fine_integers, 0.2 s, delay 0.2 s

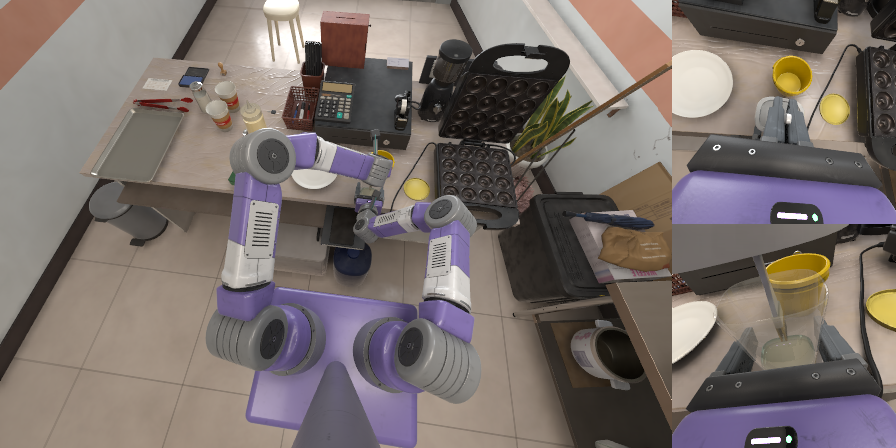R 604 -51 38, 95 -1 -31, -1 -100 0, 80. L 590 -49 208, 67 -5 -75, -7 -100 0, 7. Camera 30 8 928, 41 5 -91, 13 -99 0
60419,-5072,3754,25357,-119,18459,7962,58964,-4905,20841,29072,-968,11105,745

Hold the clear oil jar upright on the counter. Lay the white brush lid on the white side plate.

60396,-5068,3742,25358,-134,18449,7012,58955,-4950,28089,29046,-1063,11112,0
